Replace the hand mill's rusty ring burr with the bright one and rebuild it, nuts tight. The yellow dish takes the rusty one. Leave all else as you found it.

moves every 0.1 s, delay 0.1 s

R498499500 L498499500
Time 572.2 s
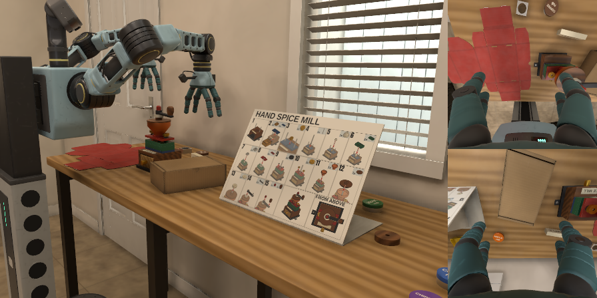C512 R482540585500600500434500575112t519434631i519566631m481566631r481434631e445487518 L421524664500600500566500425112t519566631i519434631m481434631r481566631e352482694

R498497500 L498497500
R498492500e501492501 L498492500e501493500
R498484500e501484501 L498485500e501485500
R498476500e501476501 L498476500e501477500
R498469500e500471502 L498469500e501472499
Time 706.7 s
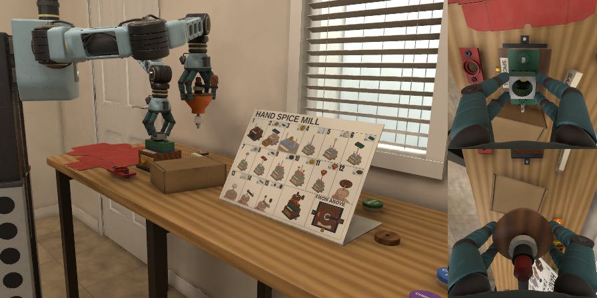C512 R480526573500600500575500567076t519455631i519547631m481547631r481455631e453486502 L438566627493600500575505566038t518527630i519473631m481473631r481527631e397478680

Ri505456491m505458491r505540491 L499504500500500501500
Ri505457491m505458491r505540491 L499502500
Ri505457491m505458491r505540491 L500500500
Ri505457491m505458491r505540491 L501500500500500499500
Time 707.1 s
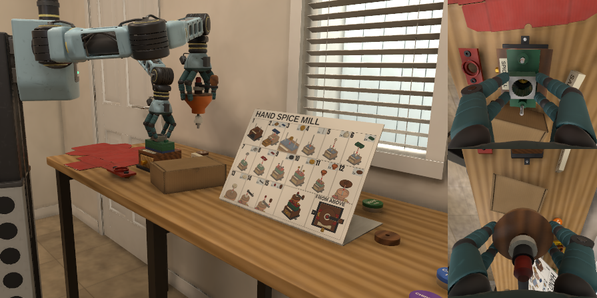C512 R480526573500600500575500567076t519455631i519547631m481547631r481455631e453486502 L439567627492600500575506566038t518527630i519473631m481473631r481527631e398479679

Ri505456491m505458491r505540491 L500500500500500497500
Ri505456491m505458491r505540491 L499501500500500496500
Ri505456491m505458491r505540491 L497502500500500495500
Ri505457491m505458491r505540491 L497503500500500495500
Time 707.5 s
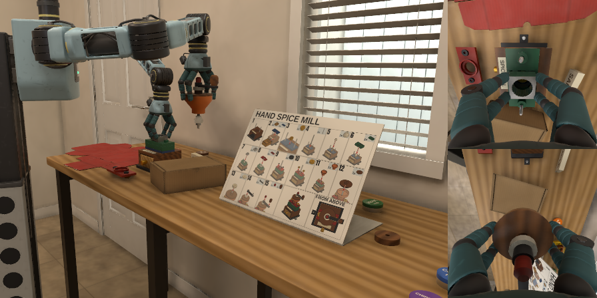C512 R480526573500600500575500567076t519455631i519547631m481547631r481455631e453486502 L439567627495600500575504566038t518527630i519473631m481473631r481527631e397479680

Ri505457491m505458491r505540491 L497504500500500496500
Ri505457491m505458491r505540491 L497505500
Ri505456491m505458491r505540491 L497505500
Ri505456491m505458491r505540491
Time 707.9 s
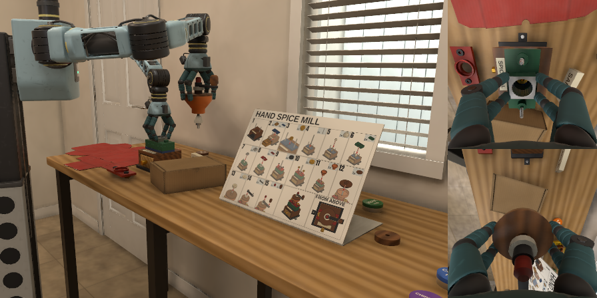C512 R480526573500600500575500567076t519455631i519547631m481547631r481455631e453486502 L439569627498600500575501566038t518527630i519473631m481473631r481527631e397480680

Ri505456491m505458491r505540491
Ri505457491m505458491r505540491 L498500500
Ri505457491m505458491r505540491
Ri505457491m505458491r505540491
Ri505456491m505458491r505540491
Ri505456491m505458491r505540491
Ri505456491m505458491r505540491
Ri505457491m505458491r505540491 L498499501
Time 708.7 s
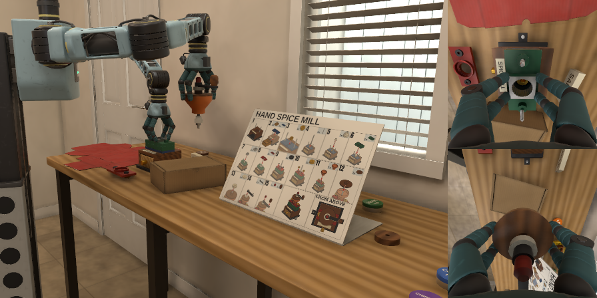C512 R480526573500600500575500567076t519455631i519547631m481547631r481455631e453486502 L438570627499600500575501566038t518527630i519473631m481473631r481527631e397480680

Ri505457491m505458491r505540491
Ri505457491m505458491r505540491
Ri505456491m505458491r505540491
Ri505456491m505458491r505540491
Ri505456491m505458491r505540491
Ri505457491m505458491r505540491 Lt500486496i500525492r500476492
Ri505457491m505458491r505540491 Lt500493498i500512497m500512497r500488497
Ri505457491m505458491r505540491 Lt500501500i500499500m500499500r500501500
Ri505456491m505458491r505540491 Lt500502500i500497500m500497500r500502500
Ri505456491m505458491r505540491 Lt500504500i500496500m500496500r500504500
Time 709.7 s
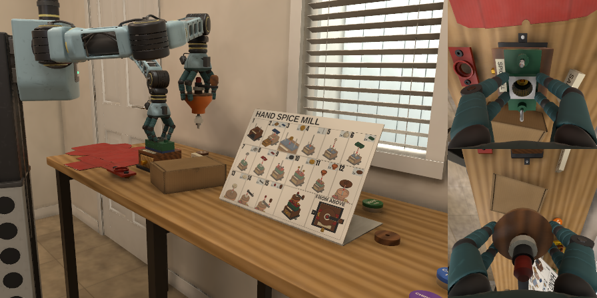C512 R480526573500600500575500567076t519455631i519547631m481547631r481455631e453486502 L438570627499600500575501566042t518529630i519471631m481471631r481529631e397480680

Ri505456491m505458491r505540491 Lt500512500i500488500m500488500r500512500
Ri505457491m505458491r505540491 Lt500512500r500512500
Ri505457491m505458491r505540491 Lt500508501i500491500m500491500r500509500
Ri505457491m505458491r505540491 Li500496500m500496500
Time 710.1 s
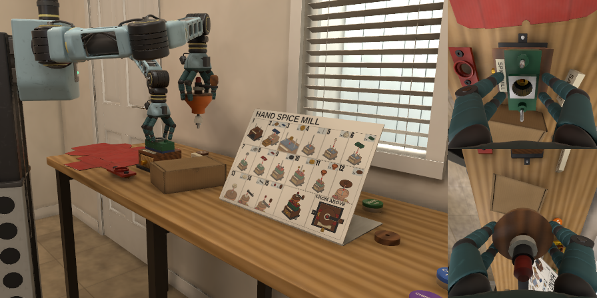C512 R480526573500600500575500567076t519455631i519547631m481547631r481455631e453486502 L438570627498600500575501566063t518540631i519461631m481461631r481539631e397480680

Ri505456491m505458491r505540491 Li500499500m500499500r500501500
Ri505456491m505458491r505540491
Ri505456491m505458491r505540491
Ri505457491m505458491r505540491
Ri505457491m505458491r505540491 L499495500
Ri505457491m505458491r505540491 L499488500
Ri505456491m505458491r505540491 L497478499
Ri505456491m505458491r505540491 L495469497
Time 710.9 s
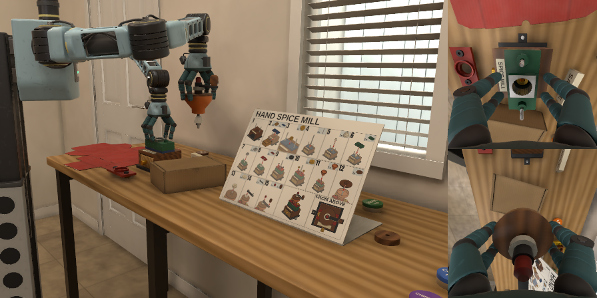C512 R480526573500600500575500567076t519455631i519547631m481547631r481455631e453486502 L438568627499600500575501566064t518540631i519460631m481460631r481540631e396478681

Ri505456491m505458491r505540491 L485467489
Ri505457491m505458491r505540491 L472470476e497481498
Ri505457491m505458491r505540491 L459485463e505485491
Ri505457491m505458491r505540491 L450505455500500499500
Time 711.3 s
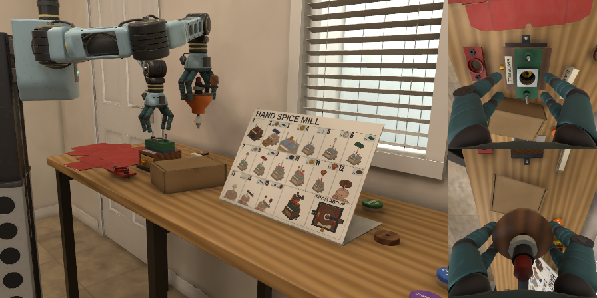C512 R480526573500600500575500567076t519455631i519547631m481547631r481455631e453486502 L433558623499600500575501566064t518540631i519460631m481460631r481540631e394473681

Ri505456491m505458491r505540491 L448529453
Ri505456491m505458491r505540491 L451548457
Ri505456491m505458491r505540491 L456557461
Ri505457491m505458491r505540491 L461559466499501500500
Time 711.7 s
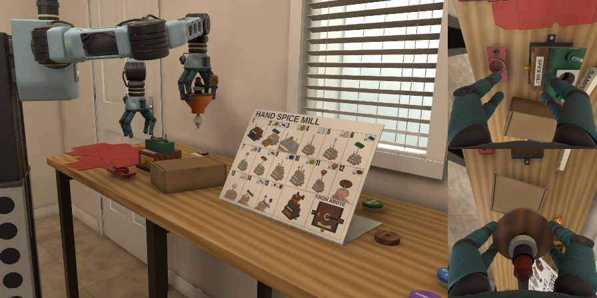C512 R479526573500600500575500567076t519455631i519547631m481547631r481455631e453486503 L418567609500600501575499566064t518540631i519460631m481460631r481540631e403477672

Ri505457491m505458491r505540491 L467550472
Ri505457491m505458491r505540491 L475538479
Ri505456491m505458491r505540491 L483523487
Ri505456491m505458491r505540491
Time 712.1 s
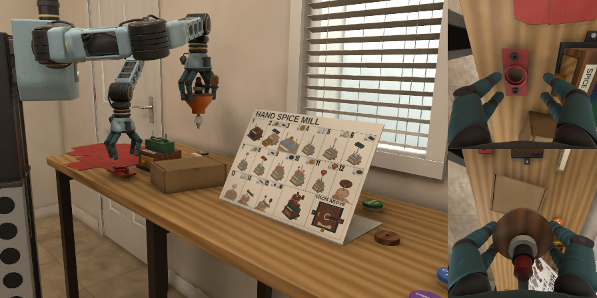C512 R480526573500600500575500567076t519455631i519547631m481547631r481455631e453486503 L409583600500600501576500566064t518540631i519460631m481460631r481540631e409488664

Ri505456491m505458491r505540491
Ri505457491m505458491r505540491
Ri505457491m505458491r505540491
Ri505457491m505458491r505540491 L499500500
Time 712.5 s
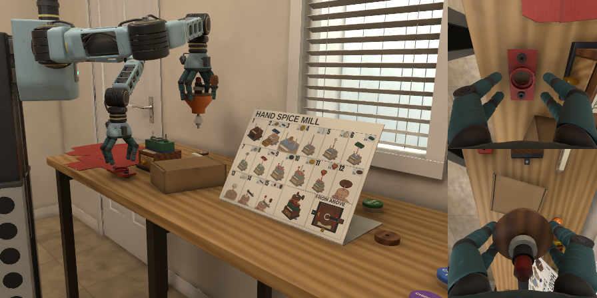C512 R480526573500600500575500567076t519455631i519547631m481547631r481455631e453486503 L407585599500600500576500566064t518540631i519460631m481460631r481540631e410489664

Ri505456491m505458491r505540491 L499501500
Ri505456491m505458491r505540491 L499506500
Ri505456491m505458491r505540491 L499512499e502507496
Ri505457491m505458491r505540491 L499520499e503512493
Ri505457491m505458491r505540491 L500525498
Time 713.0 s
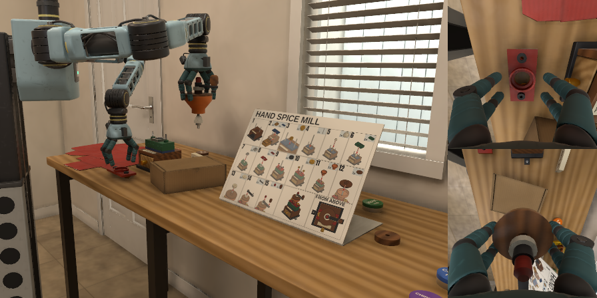C512 R480526573500600500575500567076t519455631i519547631m481547631r481455631e453486503 L407587599500600500576500566064t518540631i519460631m481460631r481540631e410491663

Ri505457491m505458491r505540491 L499525499
Ri505456491m505458491r505540491 L499520500e499518499
Ri505456491m505458491r505540491 L499512500e498513502
Ri505456491m505458491r505540491
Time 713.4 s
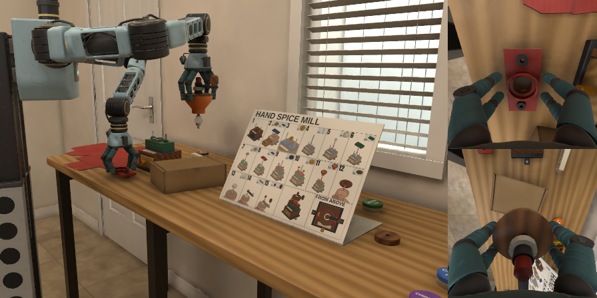C512 R480526573500600500575500567076t519455631i519547631m481547631r481455631e453486502 L408594599500600500576500566064t518540631i519460631m481460631r481540631e410496661

Ri505457491m505458491r505540491
Ri505457491m505458491r505540491
Ri505457491m505458491r505540491
Ri505456491m505458491r505540491 Lt500499500i500501500m500501500r500499500
Ri505456491m505458491r505540491 Lt500495500i500505500m500505500r500495500
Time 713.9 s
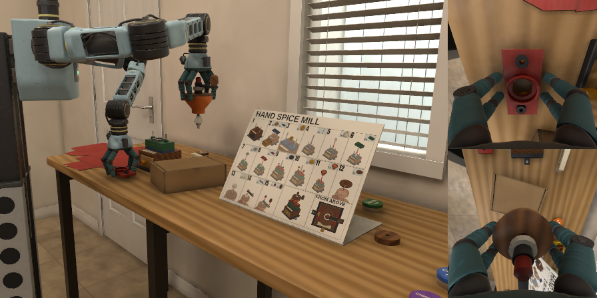C512 R480526573500600500575500567076t519455631i519547631m481547631r481455631e453486502 L408595599500600500576500566064t518540631i519460631m481460631r481540631e410497661

Ri505456491m505458491r505540491
Ri505457491m505458491r505540491 Lt500495500i500505500m500505500r500495500
Ri505457491m505458491r505540491 Lt500495500i500505500m500505500r500495500
Ri505457491m505458491r505540491 Lt500499500i500501500m500501500r500499500
Ri505456491m505458491r505540491 Lt500494499i500510499m500510499r500490499
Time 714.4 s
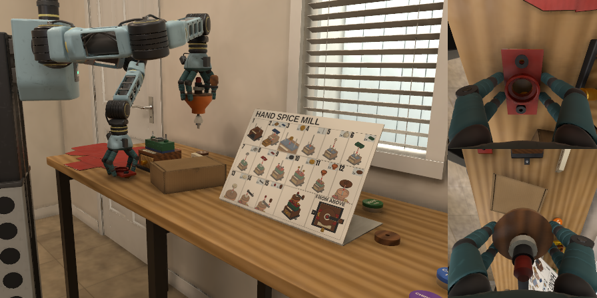C512 R480526573500600500575500567076t519455631i519547631m481547631r481455631e453486503 L408595599500600500576500566054t518535631i519465631m481465631r481535631e410497661

Ri505456491m505458491r505540491 Lt500488497i500519496m500519496r500482496
Ri505456491m505458491r505540491 Lt500484496i500525494m500525494r500476494
Ri505457491m505458491r505540491 L498496501
Ri505457491m505458491r505540491 L498490501r500477495
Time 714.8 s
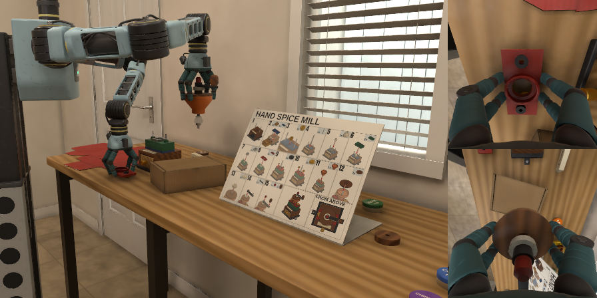C512 R480526573500600500575500567076t519455631i519547631m481547631r481455631e453486503 L408595599500600500576500566050t518533630i519466631m481466631r481533630e410497661

Ri505457491m505458491r505540491 L501479503
Ri505456491m505458491r505540491 L505468505
Ri505456491m505458491r505540491 L510455510
Ri505456491m505458491r505540491 L515447516e487460521
